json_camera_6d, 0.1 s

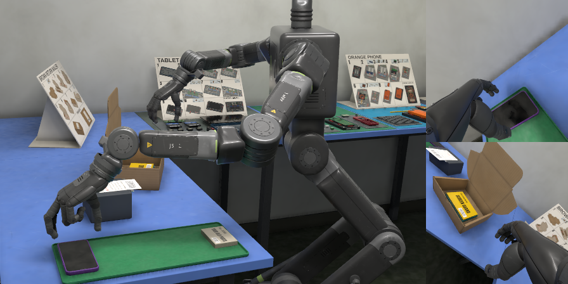R -167 -82 1998, -4 96 28, -90 8 -42, 62, tips 15 8 124, 21 85 125, 4 85 125, -12 86 121, -27 88 109. L -304 192 1257, -4 96 28, 92 -7 38, 80, tips 15 1 125, 24 -94 126, 6 -94 125, -10 -40 66, -21 -39 59. Base. Camera 623, 4 -96 -28
{"right": {"position": [-0.167, -0.082, 1.998], "rotation": [0.425, 0.266, -0.865, -0.904, 0.084, -0.419], "gripper": 0.062, "thumb": [0.015, 0.008, 0.124], "index": [0.021, 0.085, 0.125], "middle": [0.004, 0.085, 0.125], "ring": [-0.012, 0.086, 0.121], "little": [-0.027, 0.088, 0.109]}, "left": {"position": [-0.304, 0.192, 1.257], "rotation": [-0.382, -0.271, 0.884, 0.924, -0.073, 0.376], "gripper": 0.080, "thumb": [0.015, 0.001, 0.125], "index": [0.024, -0.094, 0.126], "middle": [0.006, -0.094, 0.125], "ring": [-0.010, -0.040, 0.066], "little": [-0.021, -0.039, 0.059]}, "base": [0.000, 0.000, 0.000]}

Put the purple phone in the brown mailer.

{"right": {"position": [-0.167, -0.082, 1.998], "rotation": [0.425, 0.266, -0.865, -0.904, 0.084, -0.419], "gripper": 0.062, "thumb": [0.015, 0.008, 0.124], "index": [0.021, 0.086, 0.125], "middle": [0.004, 0.085, 0.125], "ring": [-0.012, 0.085, 0.122], "little": [-0.027, 0.088, 0.109]}, "left": {"position": [-0.304, 0.221, 1.267], "rotation": [-0.374, -0.272, 0.887, 0.927, -0.072, 0.368], "gripper": 0.080, "thumb": [0.015, 0.001, 0.125], "index": [0.024, -0.094, 0.126], "middle": [0.006, -0.094, 0.125], "ring": [-0.010, -0.040, 0.066], "little": [-0.021, -0.040, 0.059]}, "base": [0.000, 0.000, 0.000]}
